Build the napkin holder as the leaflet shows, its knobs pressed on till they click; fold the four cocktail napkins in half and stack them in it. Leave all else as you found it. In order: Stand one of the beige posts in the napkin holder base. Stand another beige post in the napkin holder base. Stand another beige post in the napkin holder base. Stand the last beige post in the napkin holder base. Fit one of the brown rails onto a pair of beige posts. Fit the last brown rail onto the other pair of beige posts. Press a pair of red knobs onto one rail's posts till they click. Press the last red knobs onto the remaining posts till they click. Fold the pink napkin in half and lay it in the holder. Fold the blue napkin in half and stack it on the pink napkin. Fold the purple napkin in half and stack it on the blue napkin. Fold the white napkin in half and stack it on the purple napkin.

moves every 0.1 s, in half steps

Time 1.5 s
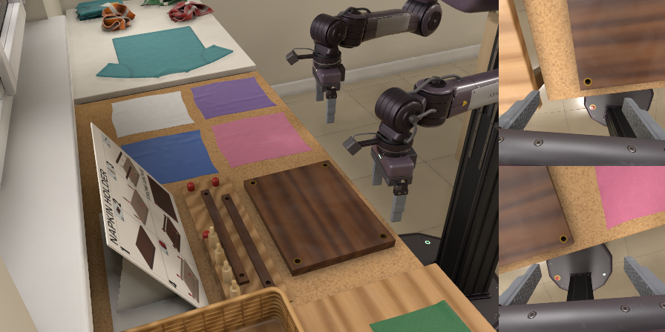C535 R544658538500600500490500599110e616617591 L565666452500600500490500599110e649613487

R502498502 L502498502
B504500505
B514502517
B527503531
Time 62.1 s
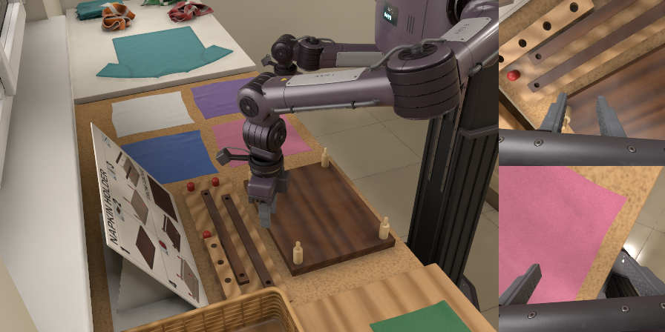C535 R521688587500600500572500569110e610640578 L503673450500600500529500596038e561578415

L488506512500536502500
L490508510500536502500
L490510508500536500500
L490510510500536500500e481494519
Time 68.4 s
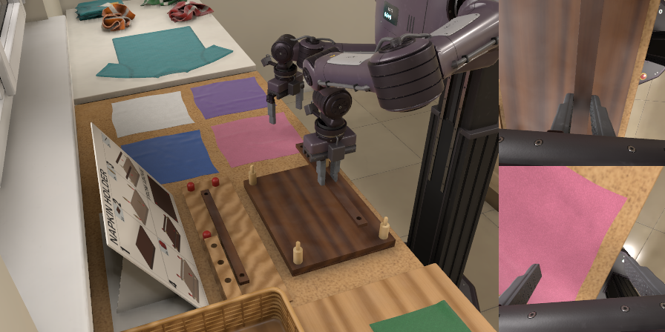C535 R521688587500600500572500569110e610640578 L541676485499600500595501532021e556578420

L569508530e490516514
L557510524e490514514
L544510517e492512510
L530508513e494512510
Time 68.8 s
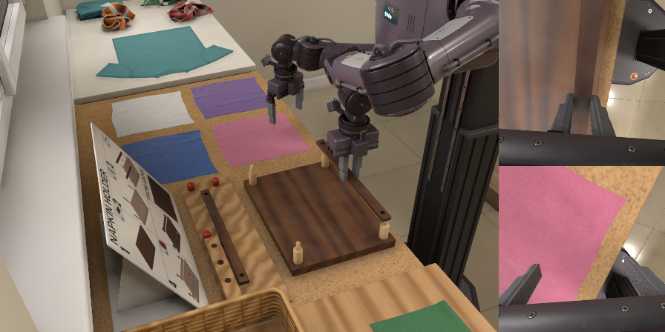C535 R521688587500600500572500569110e610639578 L554678491500600500595501532021e554581423

L516504504e498506504
hold
hold
hold
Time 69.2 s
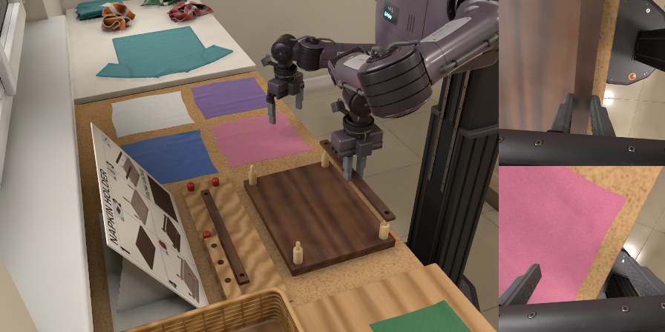C535 R521688587500600500572500569110e610639578 L556679491500600500595500532021e554582424

L502502502
L502504502
L502504500
L502504500
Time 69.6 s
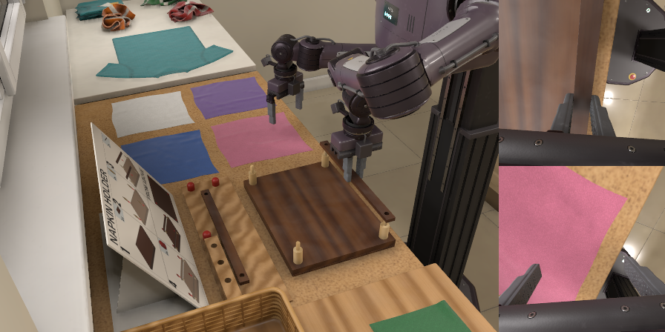C535 R521688587500600500572500569110e610639578 L556680492500600500595500532021e554583424

L502506500
L500506500
L500506500
L502506500
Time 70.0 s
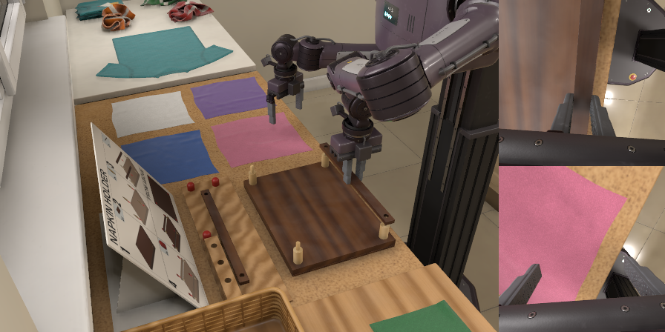C535 R521688587500600500572500569110e610639578 L556682492500600500595500532021e554584424

L502508500
L502510500
L502510500
L502510500
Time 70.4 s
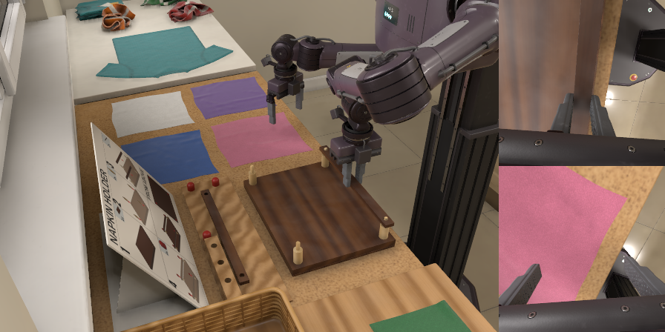C535 R521688587500600500572500569110e610639578 L556684492500600500595500532021e554585424

L502508500
L502506500
L502506500
L502506500
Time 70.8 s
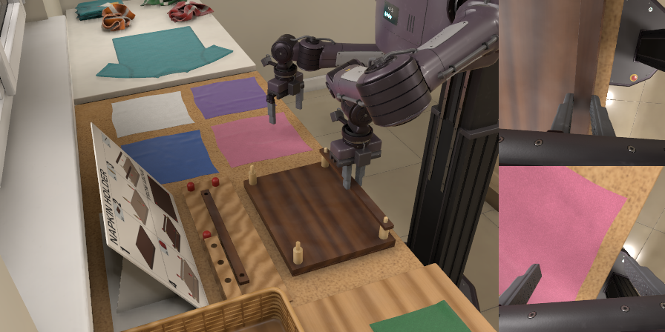C535 R521688587500600500572500569110e610639578 L556686492500600500595500532021e554586425

hold
L502504500
hold
hold
L502502500
L502502500500500500513
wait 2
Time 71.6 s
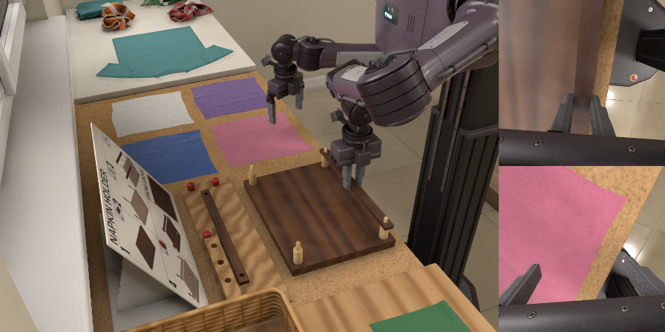C535 R521688587500600500572500569110e610640578 L556686492500600500595500532021e554586425

hold
hold
hold
L502496500
L502492500
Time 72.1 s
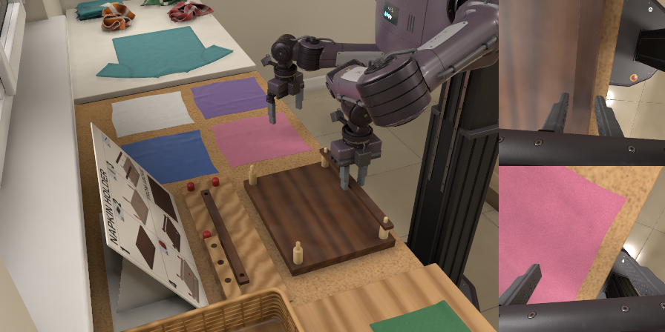C535 R521688587500600500572500569110e610640578 L556686492500600500595500532034e554586425

L502486500
L500474500
L494468498
L472472489
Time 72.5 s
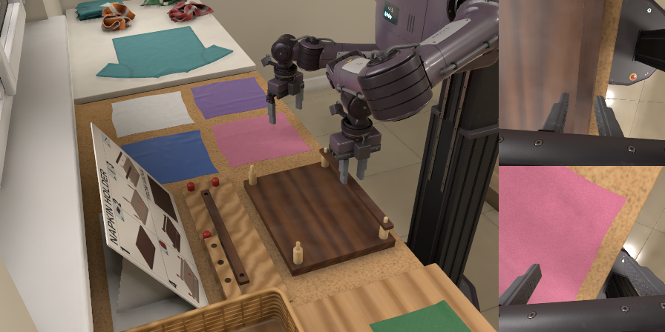C535 R521688587500600500572500569110e610639578 L554680491500600500595500532034e554584424

L446478482e504470486
L425488476e504474488
L411496473e502482494
L409502475e496486502
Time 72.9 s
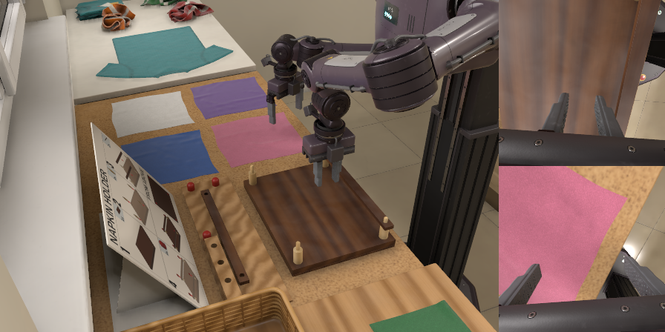C535 R521688587500600500572500569110e610639578 L536678486500600500595500532034e555578422

L407504477
L407506477
L405506477500498500497
L407508479
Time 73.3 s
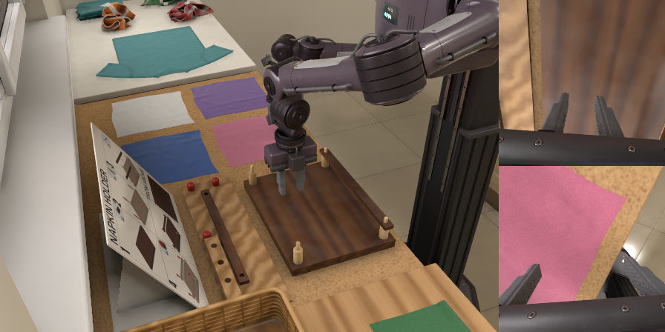C535 R521688587500600500572500569110e610640578 L515680481501600500595499532034e552578425

L409510479500500502500e475500537
L409512477
L407514477
L411518477
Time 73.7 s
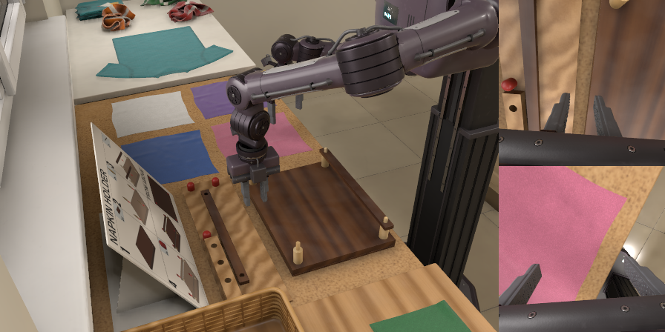C535 R521688587500600500572500569110e610639578 L496682476500600500595500532031e547579435

L415522478
L427526480
L438528484
L454522487
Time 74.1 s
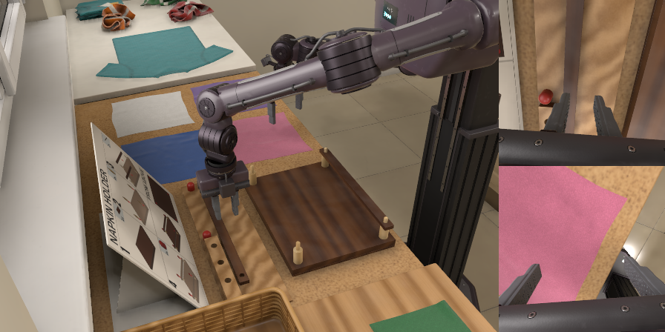C535 R521688587500600500572500569110e610639578 L479688472501600500595499532031e542585450

L472514491
L488506496
L498502498
hold
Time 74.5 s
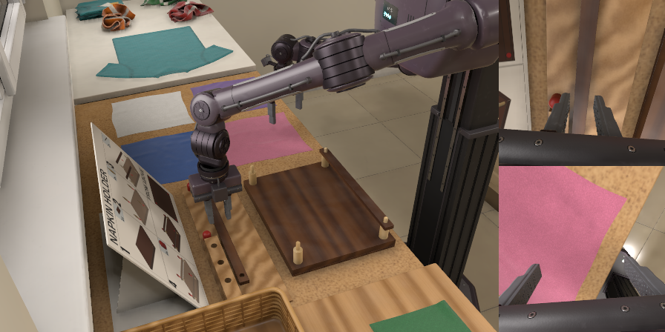C535 R521688587500600500572500569110e610639578 L474691471500600500595500532031e541588458

hold
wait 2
L504496498
L506496496
hold
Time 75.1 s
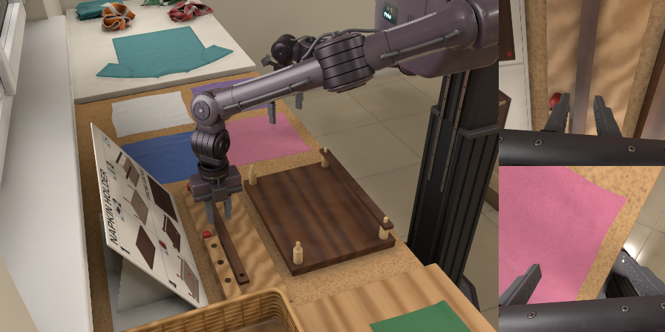C535 R521688587500600500572500569110e610639578 L474690471500600500595500532031e541588457

hold
hold
L504506500
L504516500
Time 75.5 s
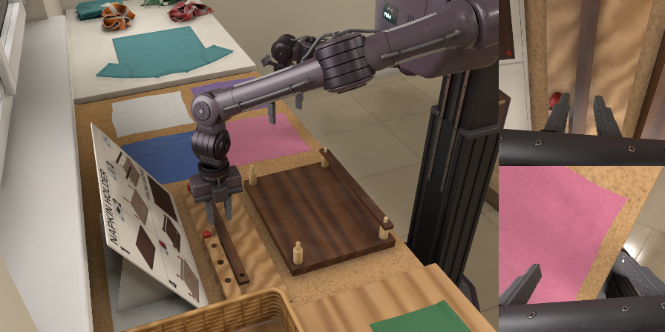C535 R521688587500600500572500569110e610639578 L475691471500600500595500532031e541589457

L504526500
L502532498
L504528500
L504518500e503518524
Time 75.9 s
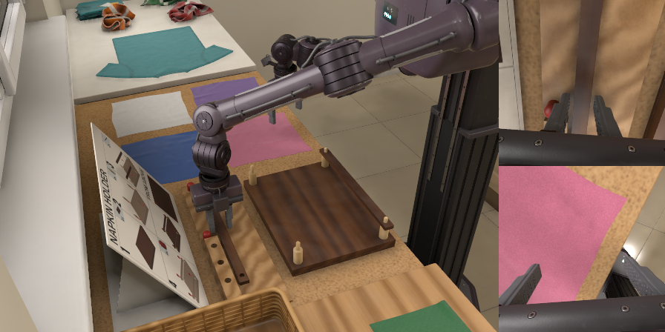C535 R521688587500600500572500569110e610639578 L474698471500600500595500532031e542594464

hold
hold
hold
L506498498500500500469
hold
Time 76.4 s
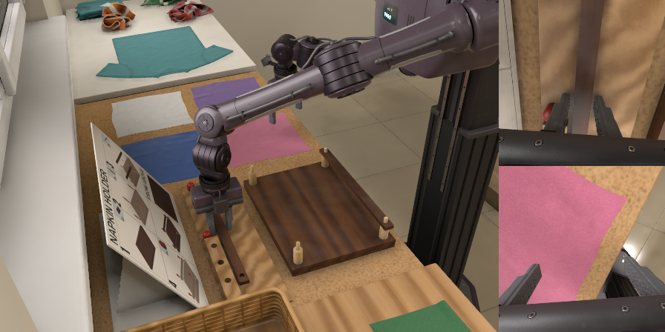C535 R521688587500600500572500569110e610639578 L474699471500600500595500532031e542595465

hold
L504498500
hold
hold
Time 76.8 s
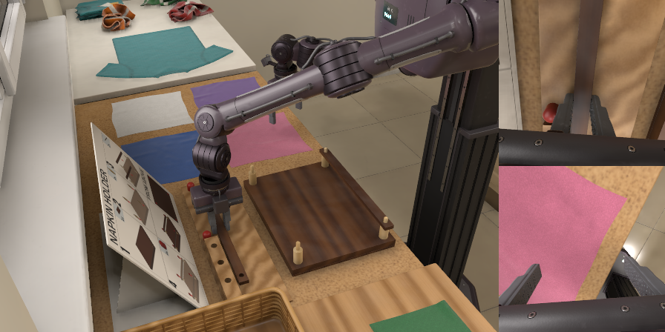C535 R521688587500600500572500569110e610639578 L474699471500600500595500532021e542595465

hold
hold
L506488498
L506476498
L508462498
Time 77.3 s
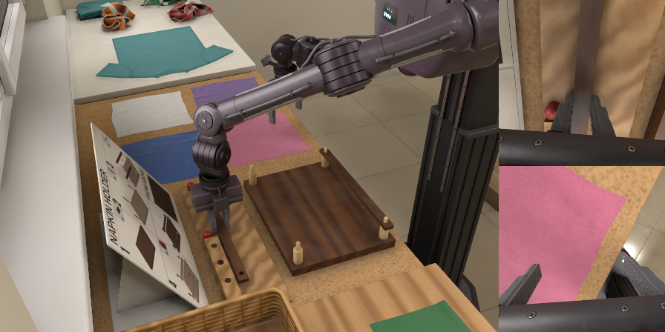C535 R521688587500600500572500569110e610640578 L474697471500600500595500532021e541593462

L512454500
L520450503
L530448505
L544452509
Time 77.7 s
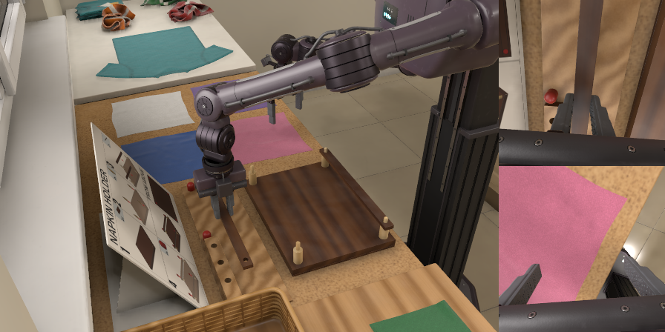C535 R521688587500600500572500569110e610639578 L478686472500600499595501532021e541584449

L556458512
L562468512
L560476512
L562482512
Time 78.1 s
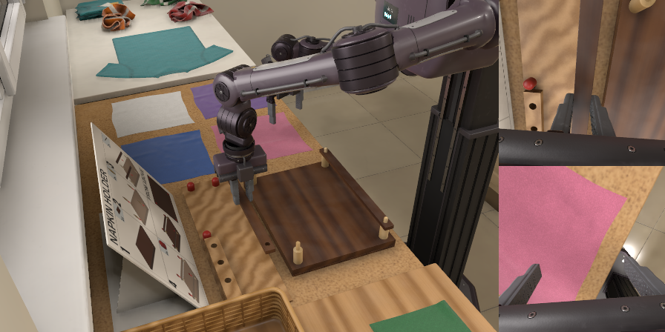C535 R521688587500600500572500569110e610640578 L490679474499600500595501532021e546579436

L562488512e517490466
L556496512e515492474
L548502509
L536506507
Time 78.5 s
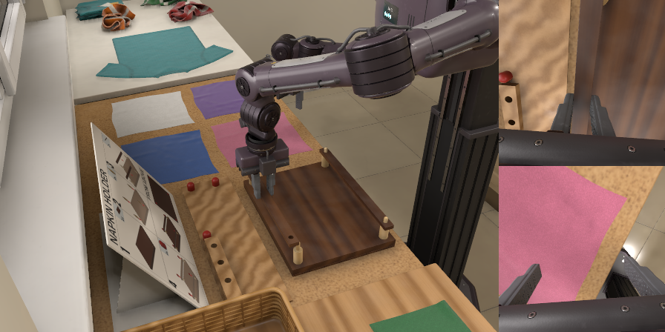C535 R521688587500600500572500569110e610639578 L502678477500600500595500532021e549577429

L524506507
L514502504
hold
hold
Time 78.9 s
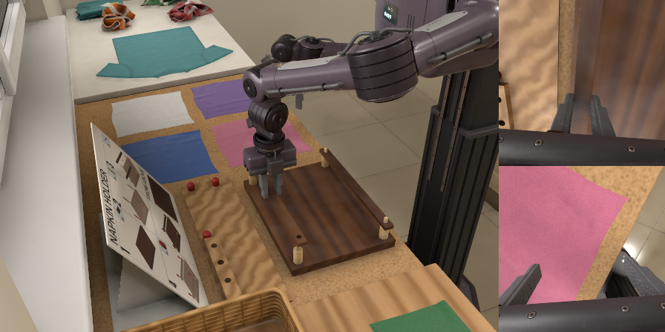C535 R521688587500600500572500569110e610639578 L505679478500600500595500532021e550578428

hold
hold
hold
L500500500
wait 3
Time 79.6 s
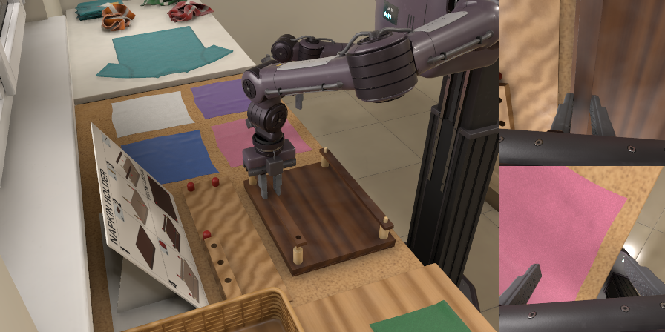C535 R521688587500600500572500569110e610639578 L505679478500600500595500532021e550578429

L502502500500502500500
L502504500
L502504500
L502502500
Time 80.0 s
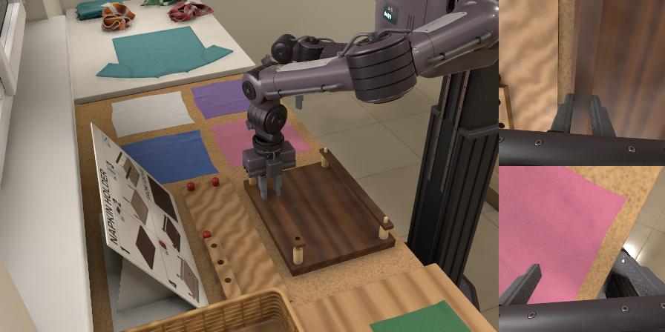C535 R521688587500600500572500569110e610639578 L505680478500600500595500531021e550578429

L502504500
L502504500
L502506500
L502506498
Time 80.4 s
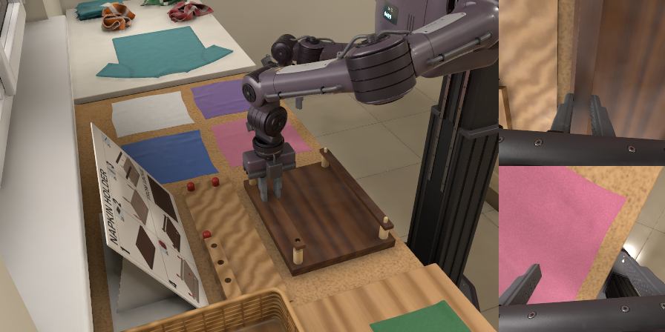C535 R521688587500600500572500569110e610639578 L505682478500600500595500531021e550579429

L502508498
L504510500
L504510502
L502510500
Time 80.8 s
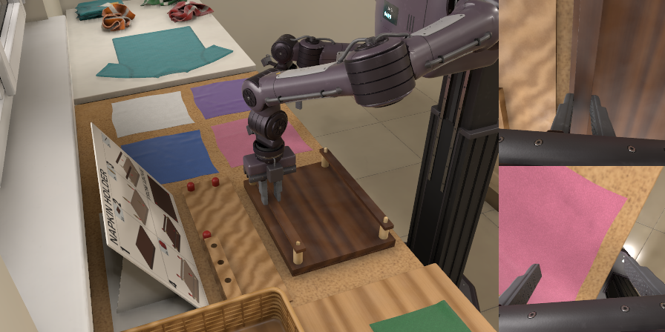C535 R521688587500600500572500569110e610639578 L505684478500600500595500531021e550581430

L502508500
L502506500
L502506500
L502504500
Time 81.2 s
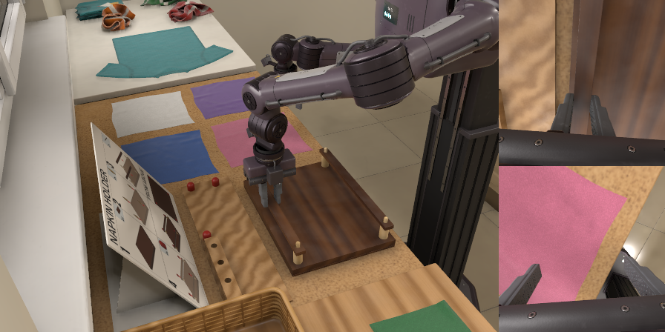C535 R521688587500600500572500569110e610639578 L505685478500600500595500531021e549582430

hold
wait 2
L502500500500500500513
hold
hold
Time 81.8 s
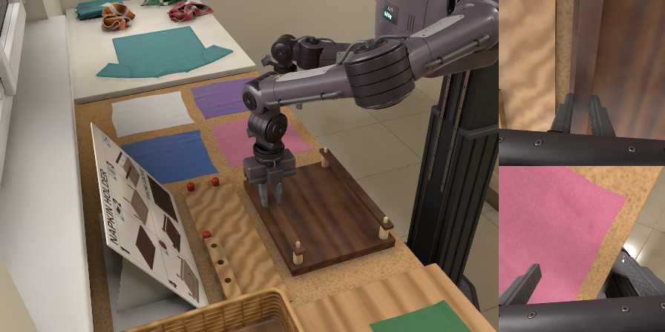C535 R521688587500600500572500569110e610639578 L505685478500600500595500531021e549582430

hold
R500498500500500500497
R494498494500498500500 L504492500
R486496488 L502484500
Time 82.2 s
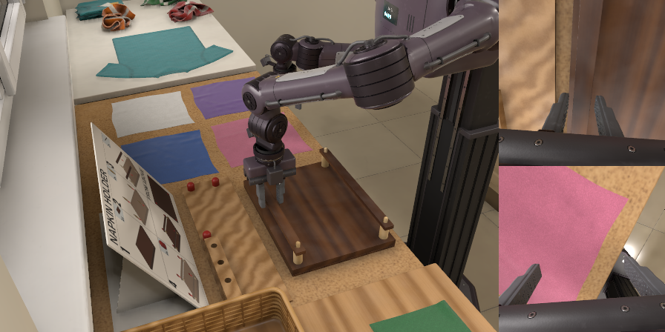C535 R521688587500600500572500569110e609640579 L505686478500600500595500531034e550581430

R475494479500496500491 L500474498
R465494469500492500486 L498468496500498500500
R459496463500492500500 L489472480500490500500
R455494459500492500492 L479480459500480500500
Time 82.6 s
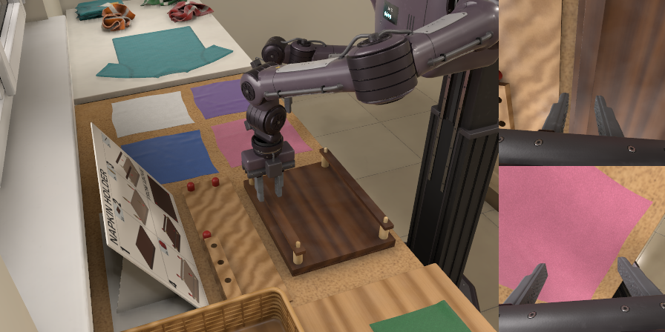C535 R513687580501600500569499573093e602642583 L504679476500600500594500535034e550579428

R453494455500490500500 L476488441500470500500
R453494453500490502491 L480492431500466500500e515494478
R457496453498490502500 L486496434500466500500e517494478
R459496453498490500492 L492498442500464502500
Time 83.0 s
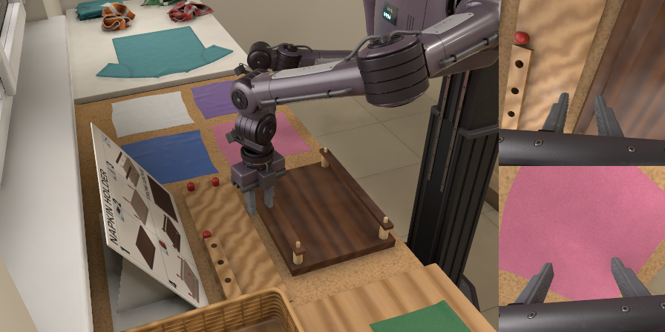C535 R503687571500600501564499577076e590645584 L499678464500600500584500554034e554577423

R459496453500490500500 L495500450500464500500
R459496453500490502492 L495502454500464500500
R461498451500492502500 L497502458500464500500
R463498451500492500496 L499500458500466500500
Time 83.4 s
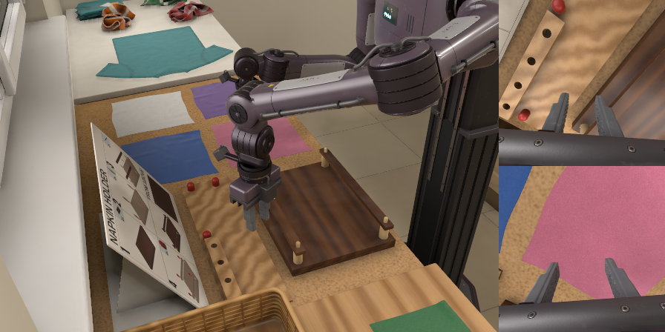C535 R493686559500600501557499582060e578647582 L497678451500600500563500577034e557579419

R465500449498488500500 L499502458500466500500
R467500447498488500495 L499502460500464500500
R467500447500488500500 L501502462500464500500
R469502447500486502496 L499504460500466502500
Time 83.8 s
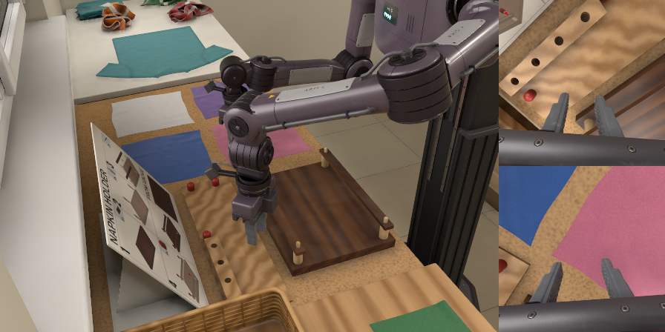C535 R484687547501600501549499587051e568646577 L497679442500600500540500592034e560581417

R471504447498486502500 L499504460500466500500
R472504445498488500496 L501504460498464500500
R472504443500488500500 L499506460498464500500
R472506443500488502495 L497508456500466500500e498504502
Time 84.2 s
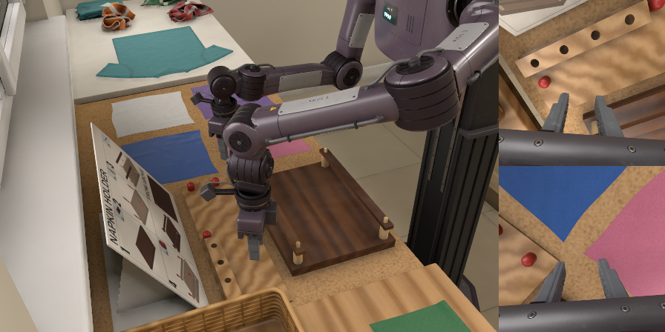C535 R478688534501600501540499591043e559644570 L496680433500600500513500599034e562583415

R474508443498488502500 L497508454500466500500
R476506443498488500497 L497512452500466502500
R479506447500488500500 L497526454500468502500
R483506456500490502500 L497538460500474500500
